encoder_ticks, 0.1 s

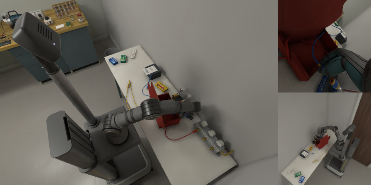R joints 29 46 19 83 19 63 -113, 506 -37 104, -1 -10 -99, 0 99 -10, 8, tips 13 29 104, 21 48 106, 6 50 105. Torso joints 576. Base. Camera 86 -365 1042, 22 54 -82, 89 -45 -6
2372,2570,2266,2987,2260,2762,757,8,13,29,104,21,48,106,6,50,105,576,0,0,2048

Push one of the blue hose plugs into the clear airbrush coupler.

2368,2599,2260,2939,2253,2781,760,0,14,44,99,18,39,103,5,44,102,576,0,0,2048
